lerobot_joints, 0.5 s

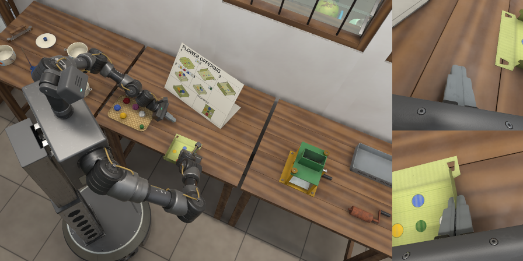R joints 47 35 -89 92 -19 -35 -102, 540 -147 19, 49 33 -81, 56 -83 -1, 0. L joints 44 32 -89 84 -6 -16 -122, 555 92 22, 50 -58 -64, -75 -66 0, 0. Torso joints 872. Base. Camera 24 -808 1768, 30 39 -87, 84 -53 5
{"right_j1.pos": 47.2, "right_j2.pos": 35.4, "right_j3.pos": -89.2, "right_j4.pos": 91.7, "right_j5.pos": -19.3, "right_j6.pos": -34.7, "right_j7.pos": -102.0, "right_grip.pos": 0, "left_j1.pos": 43.6, "left_j2.pos": 32.3, "left_j3.pos": -88.7, "left_j4.pos": 84.1, "left_j5.pos": -6.0, "left_j6.pos": -16.5, "left_j7.pos": -121.9, "left_grip.pos": 0, "t1.pos": 871.9, "forward.pos": 0.0, "left.pos": 0.0, "turn_left.pos": 0.0}

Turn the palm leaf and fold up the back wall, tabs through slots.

{"right_j1.pos": 54.0, "right_j2.pos": 32.3, "right_j3.pos": -89.9, "right_j4.pos": 86.0, "right_j5.pos": -27.5, "right_j6.pos": -21.3, "right_j7.pos": -108.7, "right_grip.pos": 0, "left_j1.pos": 43.8, "left_j2.pos": 31.8, "left_j3.pos": -88.6, "left_j4.pos": 83.4, "left_j5.pos": -6.3, "left_j6.pos": -16.2, "left_j7.pos": -121.7, "left_grip.pos": 0, "t1.pos": 871.9, "forward.pos": -0.1, "left.pos": 0.0, "turn_left.pos": 0.0}
